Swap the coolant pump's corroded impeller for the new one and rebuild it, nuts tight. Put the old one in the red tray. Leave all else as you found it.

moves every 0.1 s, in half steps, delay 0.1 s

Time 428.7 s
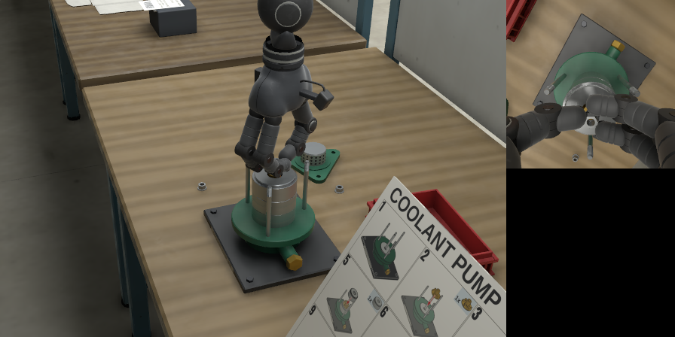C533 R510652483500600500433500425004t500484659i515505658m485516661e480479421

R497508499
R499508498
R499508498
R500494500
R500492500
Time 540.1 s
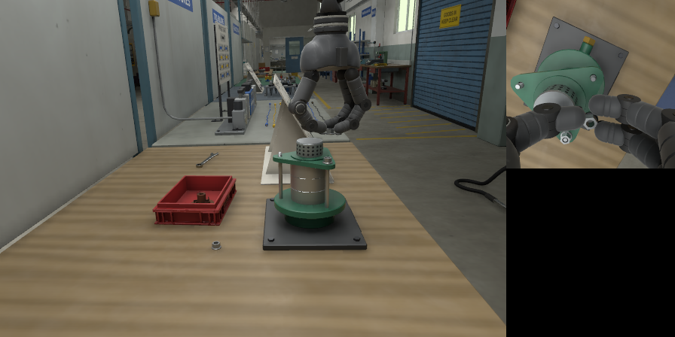C518 R535542420500600500596500529006t500483659i515507658m485515661e588370469

hold
R501498498t500504498m500491495
R499500497
hold
R501498498
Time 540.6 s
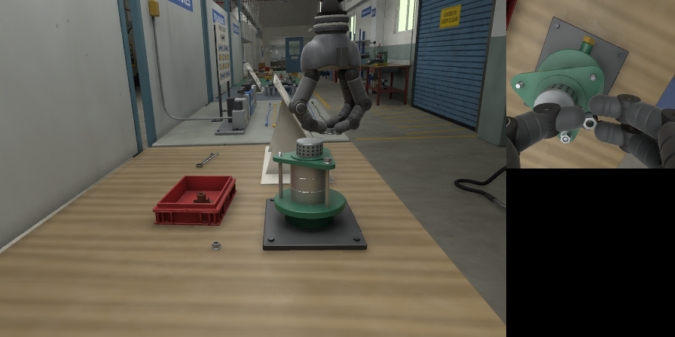C518 R535542420500600500596500529006t500483659i515507658m485515661e587370469

hold
hold
R500496519
R495496537
R491498547
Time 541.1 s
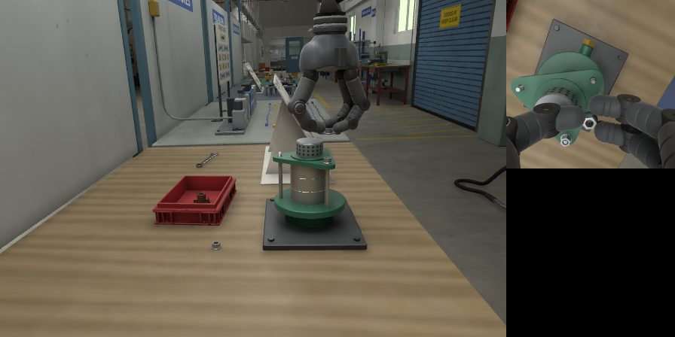C518 R535542422500600500596500529006t500483659i515507658m485515661e588370469

R490504544
R494514527
R498522511
R500524500
R501520498
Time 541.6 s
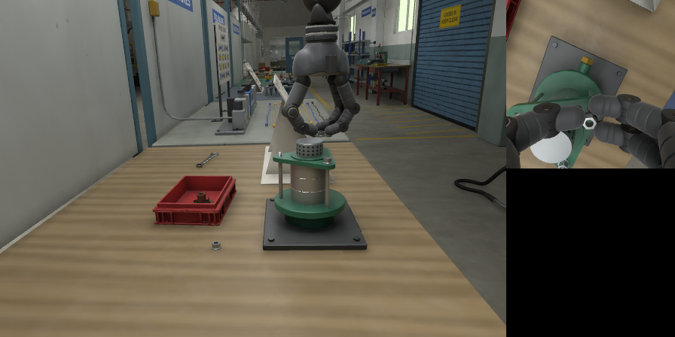C518 R533546430500600500596500529006t500483659i515507658m485515661e588371471

hold
R504500498
hold
hold
hold
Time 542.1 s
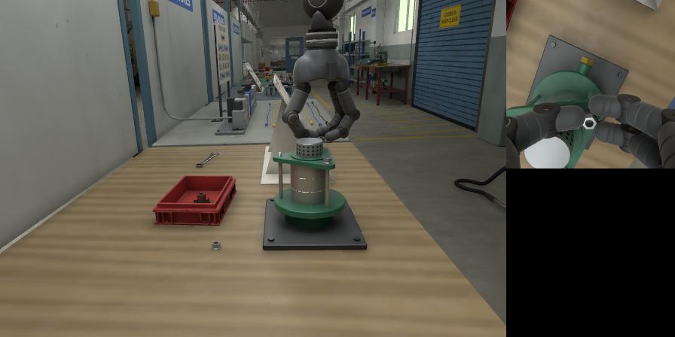C518 R533548429500600500596500529006t500483659i515507658m485515661e586373471

R502500501
R502502501
R502506501
R503508499
R503508499
R501508498
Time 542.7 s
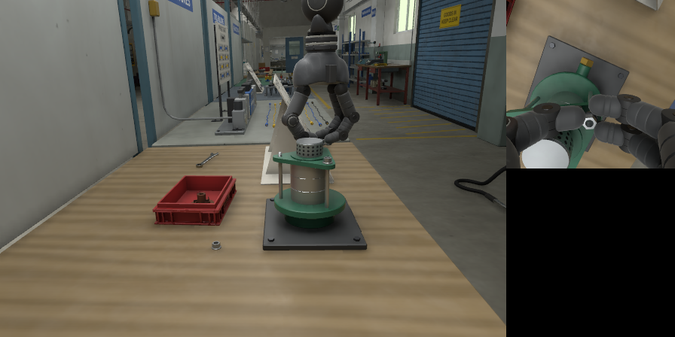C518 R533549430500600500596500529006t500483659i515507658m485515661e585374471

R501506498
R501496498t500505497i500499500m500494498
Rt500503499i500501501m500496500
hold
hold
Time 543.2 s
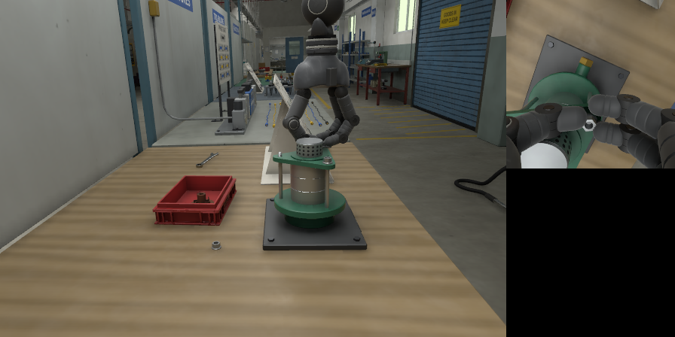C518 R533550430500600500596500529004t500485659i515508659m485514660e585375471

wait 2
R503496499500532500500
R506498499500564500500
R508498498500580500500m500496498
R509498497500582500500
R508498496500582500500
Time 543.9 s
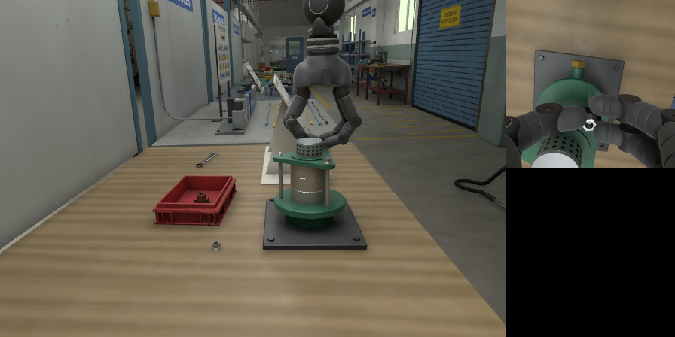C518 R534550430500600500600500493004t500485659i515508659m485514661e586376473

R508498496500574500500
R505498496500548500500
hold
hold
hold
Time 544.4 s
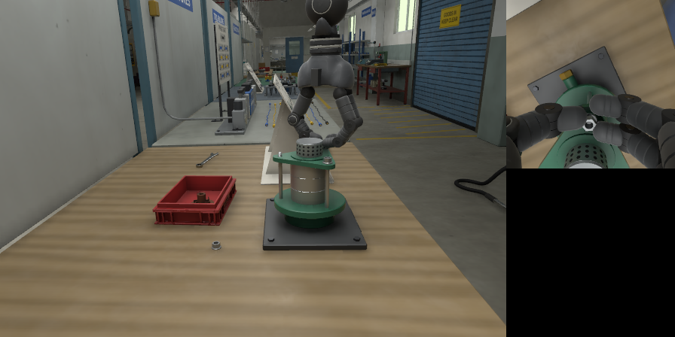C518 R535550429500600500584500445004t500485659i515508659m485513660e587379477

Rt500501499m500498499
Rt500500501m500499500
R503496499t500498500i500502500m500502500
Rt500497500i500503500m500503500
Rt500496500i500505500m500505500
Rt500493500i500511501m500508500
Rt500486501i500517501m500515500
R501498498t500482504i500524507m500521507
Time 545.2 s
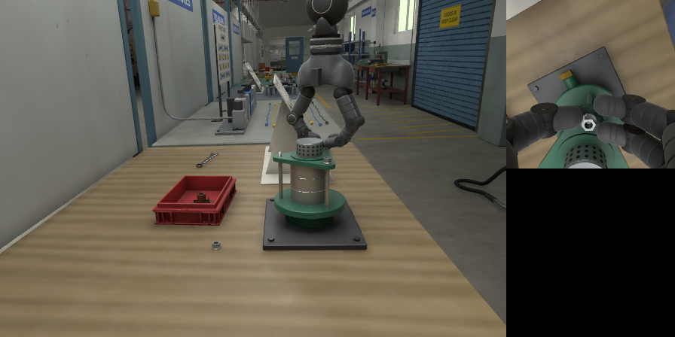C518 R535550429500600500584500445014t500479659i515514659m485519661e587378477

Rt500482512i500527519m500520516
Rt500482516m500514514
Ri500510509
Rm500504503
Rt500497502m500503502
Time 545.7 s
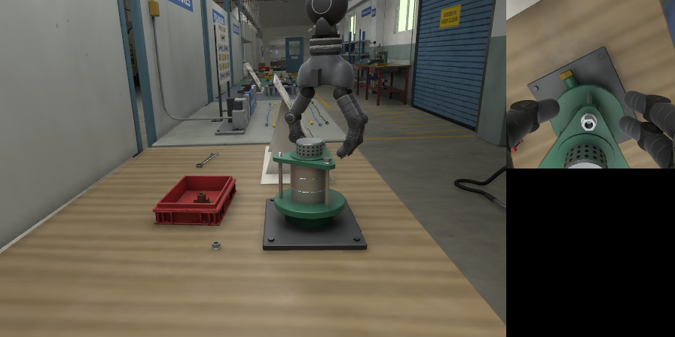C518 R535550429500600500584500445071t500452676i515547678m485544676e587379476

Rt500500499
Rt500501499
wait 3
R503494499
R503492499
R501490498
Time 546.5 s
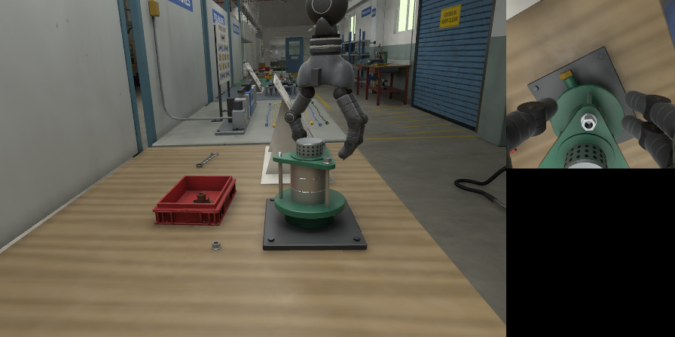C518 R535550429500600500584500445074t500451677i515547678m485547678e587378477

R502488497
R503486495
R504484493
R504484493e501504506
R504486493
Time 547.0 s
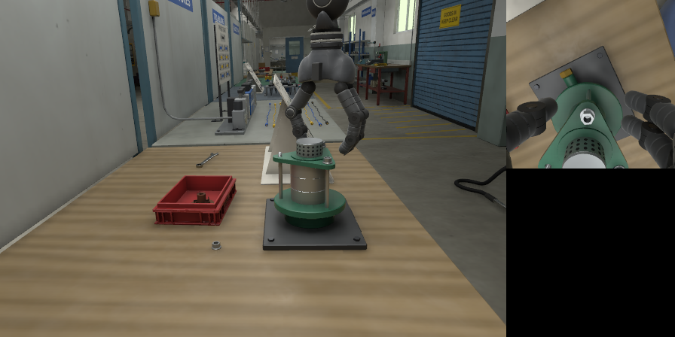C518 R535548429500600500584500445074t500451677i515547678m485547678e588377476

R504492493
R503496495
R504496493
R504496493
R504498493
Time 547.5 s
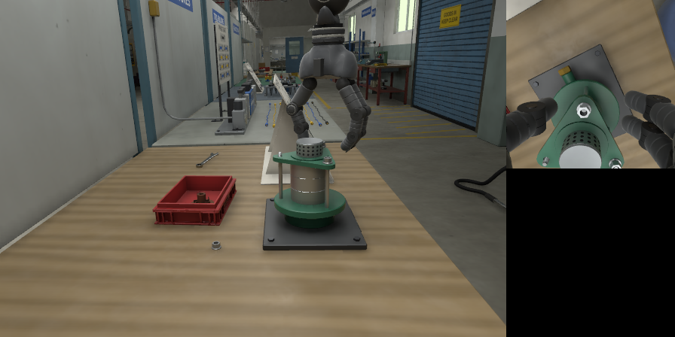C518 R536546427500600500584500446074t500451677i515547678m485547678e589377477

R504498493
R503498492
R504496491
R510498478
R521498454
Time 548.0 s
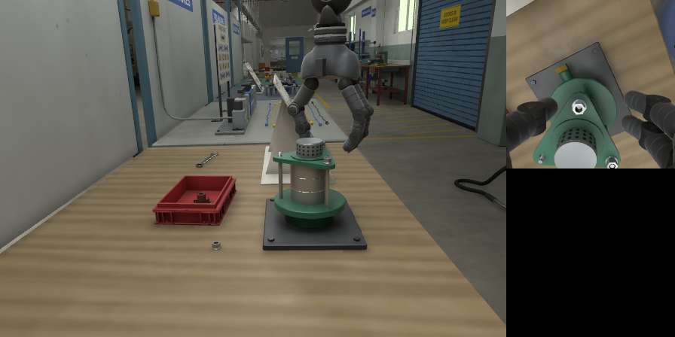C518 R536546426500600501584500445074t500451677i515547678m485547678e589377477

R527498451
R528498475
R519498503
R512498515498500499500
R512498522t500503500
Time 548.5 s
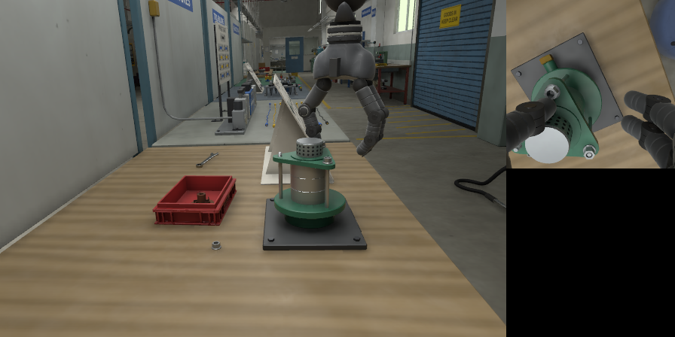C518 R541546418499600501584501446076t500449677i515547678m485547678e587377475

R516498527
R522498524t500505500
R525498517t500509499
R519500515t500511499
R506500520t500513499
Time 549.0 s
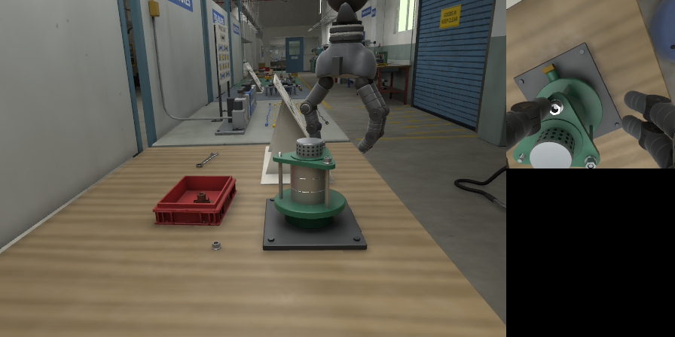C518 R543546423499600500584501446081t500444677i515547678m485547678e591375477

R483500515t500511500
R456500502
R460500476t500498500
R491498451t500495500
R520496451t500495500
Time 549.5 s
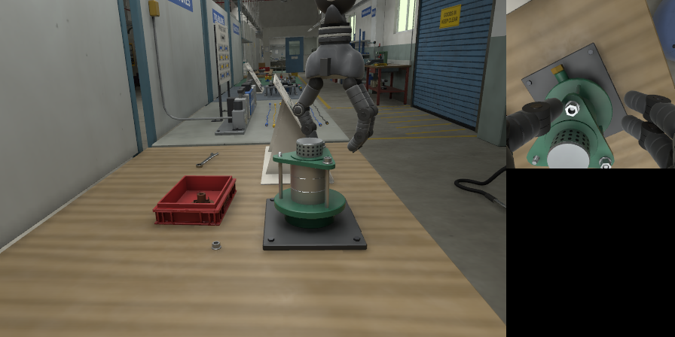C518 R538546424501600500584499446068t500457676i515547678m485547678e589377476

R530496477
R522496503
R512498515t500499500
R510500521
R514502526t500501501
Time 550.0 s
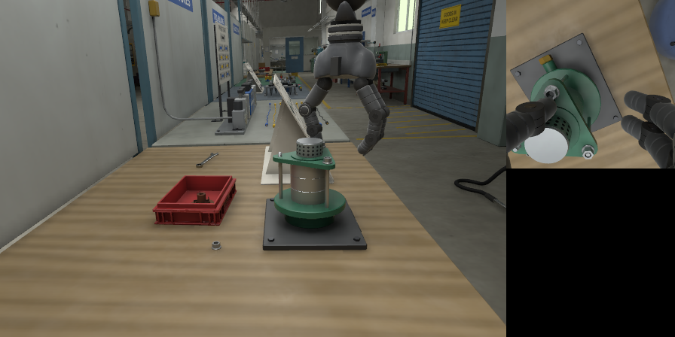C518 R541546419500600500584500446075t500450676i515547678m485547678e588376475

R521502526t500503501
R524502518t500507501
R517502514t500510500
R504500519t500512500
R483500515t500511499
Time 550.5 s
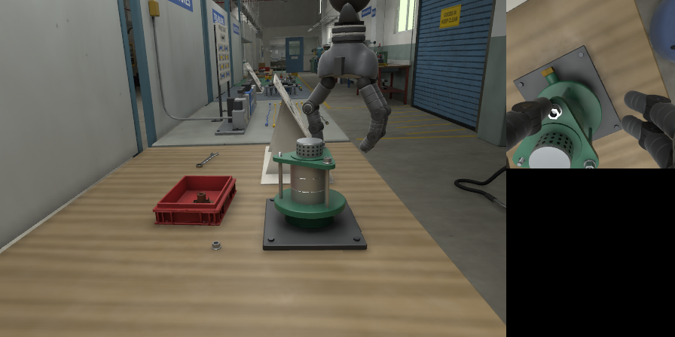C518 R544546424499600500584501446079t500446677i515547678m485547678e591375477

R457498503e479520498
R460498476t500499500
R491498451t500496500
R520498451t500495500
R530498477t500497500
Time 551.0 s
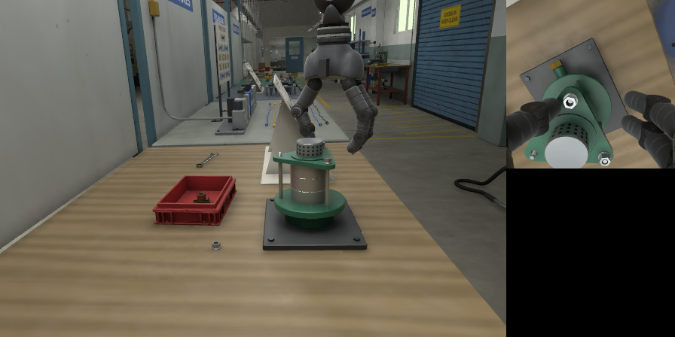C518 R538546420501600500584499446071t500453676i515547678m485547678e587378475

R522496503
R512498515
R510500521t500502500
R514500526t500503500
R522500524
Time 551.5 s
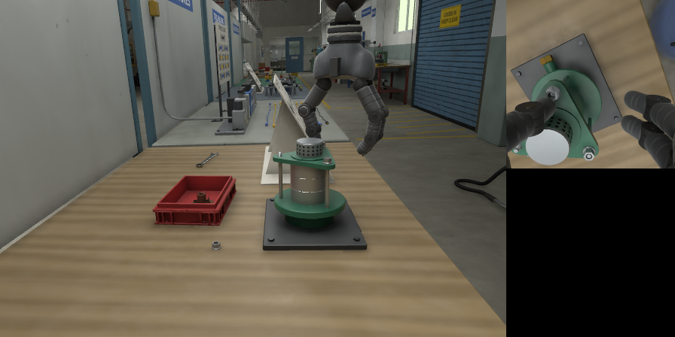C518 R541546419500600500585500447077t500448677i515547678m485547678e588377476

R525500517t500508500
R519500515t500511500
R506500520t500513500
R482500517t500511500
R456498502t500507499
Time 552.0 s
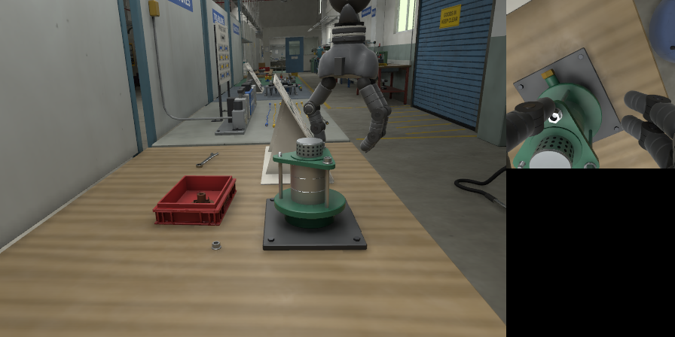C518 R544546425500600500584500446074t500451677i515547678m485547678e592375478

R453498491t500498500
R476498493t500495500
hold
hold
R503496499
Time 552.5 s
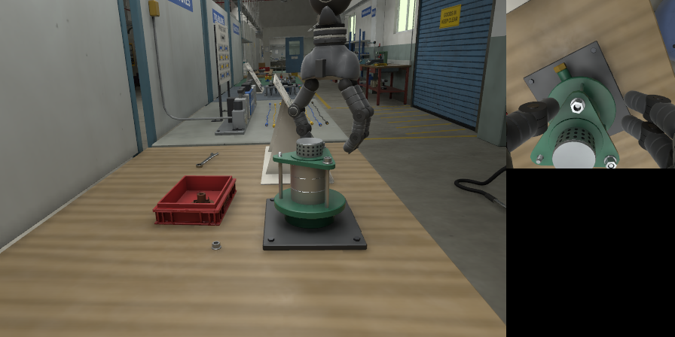C518 R536546425501600500584499445072t500452676i515547678m485547678e589377476

R508498484
R519498457
R526498453
R528498475
R519498503
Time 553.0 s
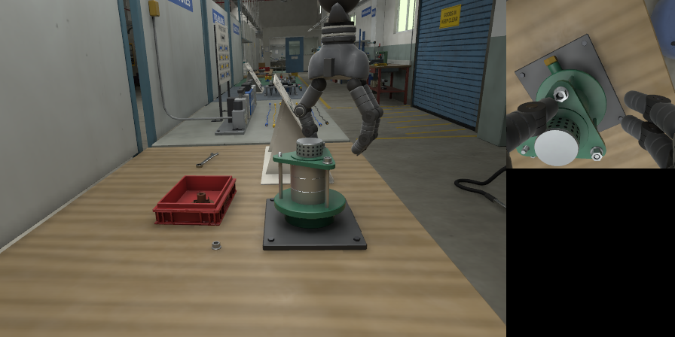C518 R540546419500600500584500446073t500451676i515547678m485547678e587377475

R512498515
R510500521500502500500
R517500525
R522500524
R525502517t500507500
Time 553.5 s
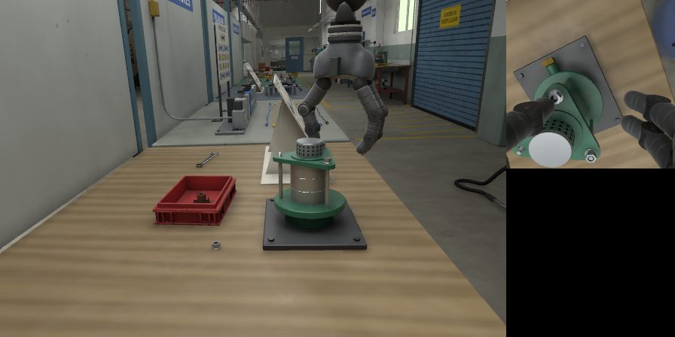C518 R541546421499600500585501447079t500446676i515547678m485547678e589376476

R517502514t500510500
R504502519t500511500
R482500517t500510500e493514507
R457498503t500506500
R461498479t500499500
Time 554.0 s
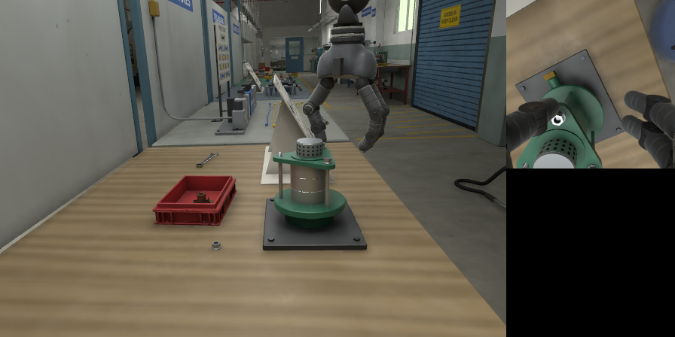C518 R543546426499600500584501445070t500454676i515547678m485547678e592375478

R493500452t500496500
R521498449
R528496475t500497500
R521496504
R512498515
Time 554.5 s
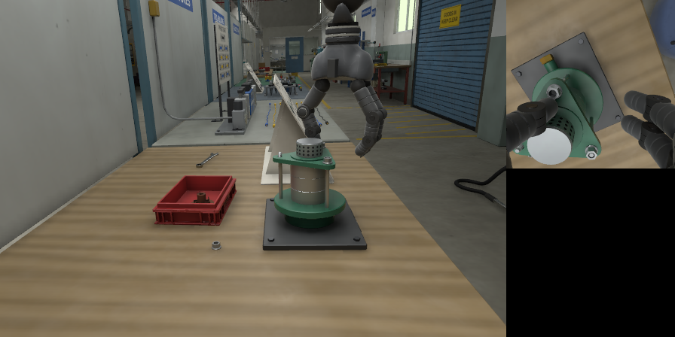C518 R541546418500600500584500445074t500451677i515547678m485547678e587377476

R510500521
R515500524t500503500
R521502523
R523502515t500508500
R517502514t500510500
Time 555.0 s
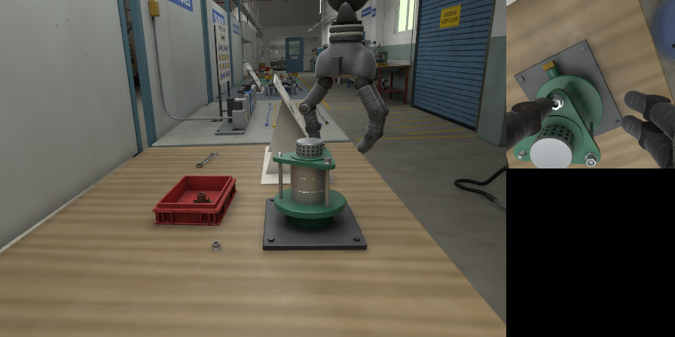C518 R542546422499600500584501446080t500445676i515547678m485547678e590376477

R506502520t500511500
R483500518t500510500
R457498503t500506500
R460498476t500498500
R491500451t500496500
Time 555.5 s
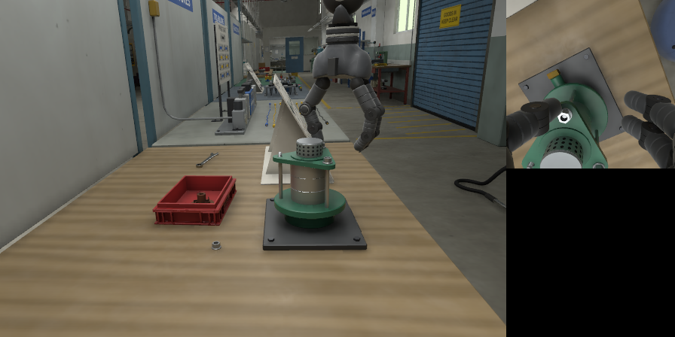C518 R540546426500600500584500445069t500456676i515547678m485547678e591376477

R520498451t500496500
R530496477
R522496503t500499500
R512498515
R510500521
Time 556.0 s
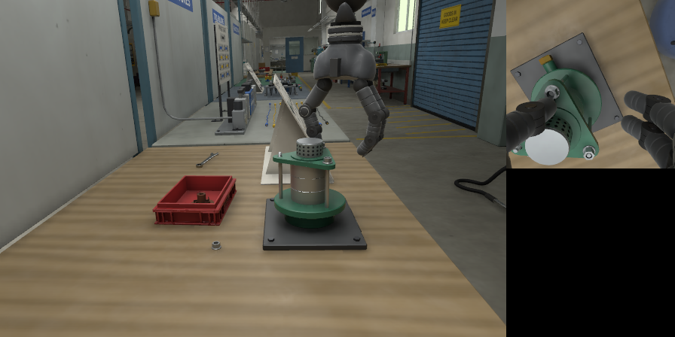C518 R541546418499600500584501446075t500449677i515547678m485547678e588377475

R514500526
R520502525t500504500e507506514
R522504517
R516504515t500508500
R506502520t500509500
